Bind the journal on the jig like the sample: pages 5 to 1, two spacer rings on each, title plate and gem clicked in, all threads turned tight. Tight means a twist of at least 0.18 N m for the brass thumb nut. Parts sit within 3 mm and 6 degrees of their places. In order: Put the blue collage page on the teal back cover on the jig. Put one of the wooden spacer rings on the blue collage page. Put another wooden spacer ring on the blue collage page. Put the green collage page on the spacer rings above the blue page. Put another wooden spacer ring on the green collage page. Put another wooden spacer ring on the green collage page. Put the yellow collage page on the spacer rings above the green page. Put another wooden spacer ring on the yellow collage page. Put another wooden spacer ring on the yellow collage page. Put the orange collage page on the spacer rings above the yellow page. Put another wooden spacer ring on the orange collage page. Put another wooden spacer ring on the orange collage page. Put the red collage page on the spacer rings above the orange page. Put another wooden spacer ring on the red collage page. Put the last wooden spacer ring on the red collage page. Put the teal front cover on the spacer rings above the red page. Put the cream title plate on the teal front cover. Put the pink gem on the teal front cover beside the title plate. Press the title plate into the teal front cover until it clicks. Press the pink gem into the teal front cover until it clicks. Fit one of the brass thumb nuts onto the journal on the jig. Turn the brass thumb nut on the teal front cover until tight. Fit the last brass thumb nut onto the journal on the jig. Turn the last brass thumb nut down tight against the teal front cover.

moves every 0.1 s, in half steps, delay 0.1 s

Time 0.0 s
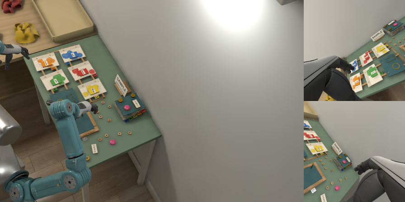C556 R464834445500600500571500570096t515488623i521606624m504606625e465832375 L376843525500600500429500430096t515512623i521394624m504394625e306842526

hold
Rm500498500
Ri498500500m500481499
Ri496500500m500456485
Ri495500500m501446462
Rm502460457
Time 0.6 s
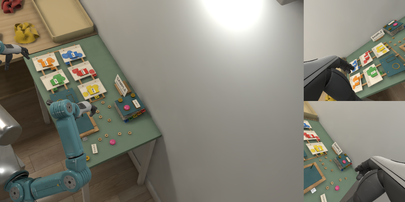C556 R464834445500600500571500570085t515488623i518605624m504571617e465832375 L376843525500600500429500430096t515512623i521394624m504394625e306842526

Ri498500500m502483470
Rm501496488
Rm500499494
Rm500500495
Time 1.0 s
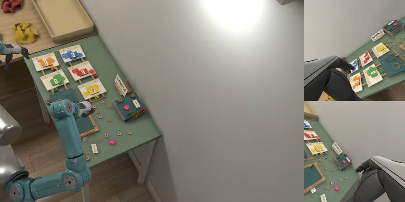C556 R464834445500600500571500570072t515488623i516605624m506544579e465832375 L376843525500600500429500430096t515512623i521394624m504394625e306842526

Lm500502500
Li498500500m500519499
Li496500500m500544485
Li495500500m501554462
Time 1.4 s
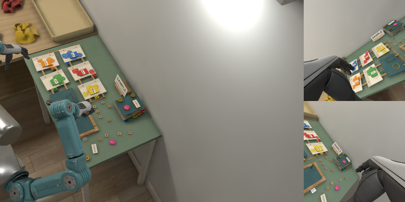C556 R464834445500600500571500570072t515488623i516605624m506544574e465832375 L376843525500600500429500430096t515512623i520394624m504407625e306842526

Lm502540457
Li498500500m502517470
Lm501504488
Lm500501494
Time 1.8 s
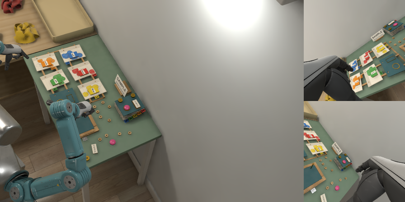C556 R464834445500600500571500570072t515488623i516605624m506544574e465832375 L376843525500600500429500430071t515512623i516395624m506456580e306842526

Li500501500m500500495
L504500502500512500500t500494501i500506501
L511498507500534500500t500489501i500511501
L519496512500554500500t500488501i500514498
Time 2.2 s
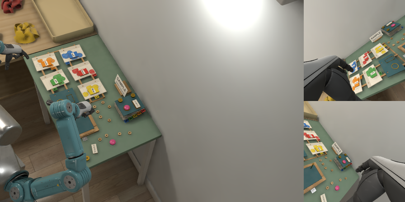C556 R464834445500600500571500570072t515488623i516605624m506544574e465832375 L376843525500600500425500434066t515509624i516399625m506456574e306842526

L522496515500566500500t500489499i500514492
L524496517500572500500t500489493i500513485
L524498517500574500500t500488485i499504493
L526498517500574500500t500492486i500503493e533508508
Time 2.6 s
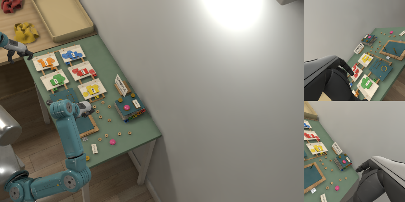C556 R464834445500600500571500570072t515488623i516605624m506544574e465832375 L381842528500600500403500477039t516492621i516419614m506456574e309846529

L526498515500574500500t500489498i501510496m500500499e542502505
L524500515500572500500t499501501i500501497m500500501
L524502517500572500500t500501497m500500501
L522504515500566498500t500503495
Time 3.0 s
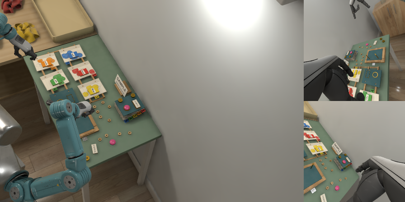C556 R464834445500600500571500570072t515488623i516605624m506544574e465832375 L386842532500600499404500529030t515485613i516423610m506457574e318847530

L519508512502554498500
L511506507502534500500m500500499
hold
L500500500
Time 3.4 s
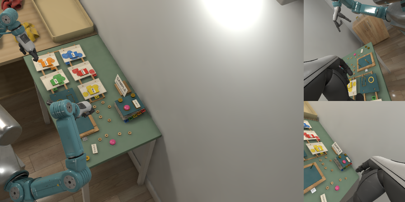C556 R465834445500600500571500570072t515488623i516605624m506544574e465832375 L389843534500600500419500559033t515486609i515420610m506456574e329847530

hold
hold
L500502500
R500496500
R498490498e503498508 Le492494499
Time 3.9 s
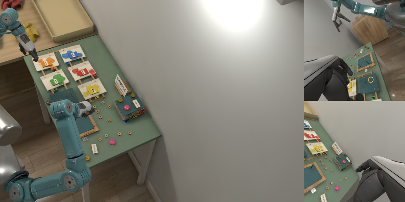C556 R464834445500600500571500570072t515488623i516605624m506544574e465832375 L389843534500600500419500559033t515486609i515420610m506456574e330847530

R496482498e503494510 Le488490498
R498476498e501488508 L500502500e488488498
R500472498e497482506 L502504502e488490498
R500470500e496476503 Le486486498
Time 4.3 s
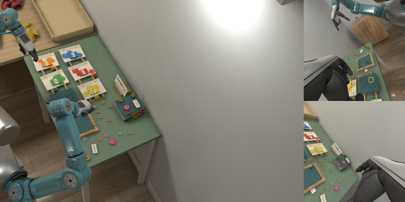C556 R464830445500600500571500570072t515488623i516605624m506544574e465830377 L389843534500600500419500559033t515486609i515420610m506456574e328845530

R498464500500500498500e494470501 Le482484498
R498460500e492466501 Le480482497
R500460500e490464501 Le480482495
R502460500e490464501 Le482482496
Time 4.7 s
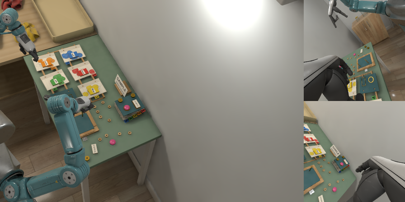C556 R464822445501600500571499570072t515488623i516606624m506544574e464824377 L389843534500600500419500559033t515486609i515420610m506456574e324842529

R500456500e488460498 Le483480494
R500456500e488458498 Le481476494
R500458500e488460498 Le483476494
R502462502e488462498 L500502500e485478494
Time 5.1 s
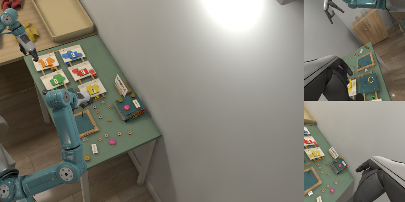C556 R464813445501600500571499570072t515488623i516606624m506544574e461816377 L389843534500600500419500559033t515486609i515420610m506456574e321837528

R502464502e490464499 Le487478494
R502466502e490468499 L500498500e487478492
R500470500e492472499 Le491482495
R502478502e494478501 L500500500e493486495
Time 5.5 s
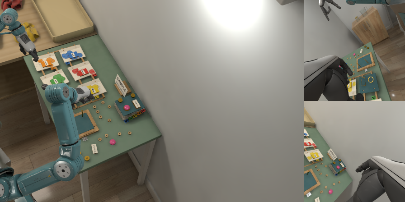C556 R464805445501600500571499570072t515488623i516606624m506544574e459808377 L389843534500600500419500559033t515486609i515420610m506456574e318832526

R502482502e494482501 L500498500e493488495
R502486502500500502500e496488501 Le494490497
hold
hold
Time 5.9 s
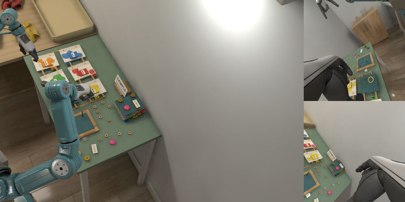C556 R464802445500600500571500570072t515488623i516606624m506544574e458804377 L389843534500600500419500559033t515486609i515420610m506456574e316830526

R500500500
hold
hold
hold
hold
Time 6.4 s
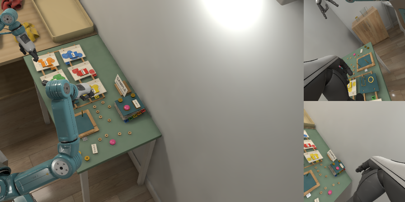C556 R464801445500600500571500570072t515488623i516606624m506544574e458804378 L389843534500600500419500559033t515486609i515420610m506456574e316830525

B506502500
B516505500
B527508500
B537511500
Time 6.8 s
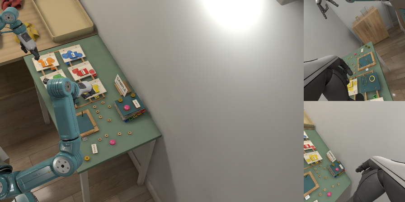C556 R466801449500600500571500570072t515488623i516606624m506544574e459804380 L391843537500600500419500559033t515486609i515420610m506456574e318830528

B546513500
B553515500
B558517500
B561519500
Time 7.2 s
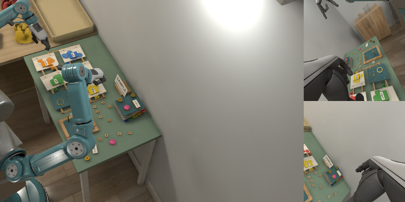C556 R477801468500600500571500570072t515488623i516606624m506544574e469804398 L402843557500600500419500559033t515486609i515420610m506456574e327830546

B562519500
B561518500
B557517500
B552515500
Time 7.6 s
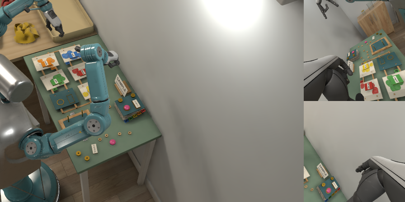C556 R491801494500600500571500570072t515488623i516606624m506544574e483804423 L416843582500600500419500559033t515486609i515420610m506456574e341830571

B545513500
B537511500
B527508500
B517505500
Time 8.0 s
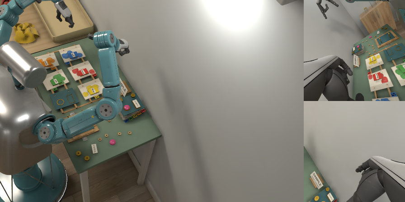C556 R500802511500600500571501570072t515488623i516606624m506544574e493804441 L425843599500600500419500559033t515486609i515420610m506456574e351830589

hold
hold
hold
hold
